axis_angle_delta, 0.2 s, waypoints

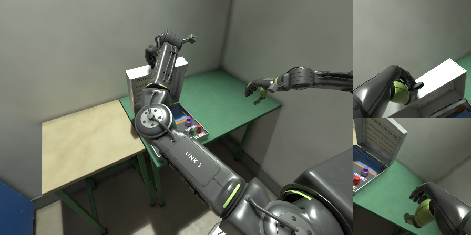R 503 -165 1025, 20 3 -98, 97 11 21, 40, tips 15 19 124, 21 74 126, 4 74 125, -13 75 122, -28 77 109. L 738 203 1160, 35 -2 -94, -93 -13 -34, 5, tips 16 -38 123, 22 -58 124, 5 -59 124, -12 -59 122, -28 -57 109. Base. Camera 41 404 1497, 68 -27 -68, -38 -93 -1

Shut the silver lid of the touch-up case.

right position: 0.1 0.0 0.0; rotation: 0.47 0.24 0.85 0.1; gripper: 4.0; thumb: 0.0 0.0 0.0; index: 0.0 0.0 0.0; middle: 0.0 0.0 0.0; ring: 0.0 0.0 0.0; little: 0.0 0.0 0.0
left position: -1.2 -0.1 -0.3; rotation: 0.01 -1.00 0.00 1.0; gripper: 0.0; thumb: 0.2 -1.5 -0.6; index: -0.1 1.1 -0.4; middle: -0.1 0.3 -0.1; ring: 0.0 0.1 0.0; little: 0.0 0.0 0.0
base: 0.0 0.0 0.0
